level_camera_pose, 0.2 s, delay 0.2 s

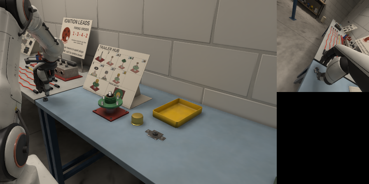R -501 433 1020, 0 100 0, -70 0 71, 38, tips 21 37 177, 33 96 178, 9 96 178, -14 57 94, -31 55 85. Camera 492, 1 39 92, 100 -2 0
R375608505500600500430500571038t500500500i500500500m500500500r500500500l500500500

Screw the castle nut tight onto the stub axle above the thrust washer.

R375617505500600500430500571038i500499500r499500500l501500500
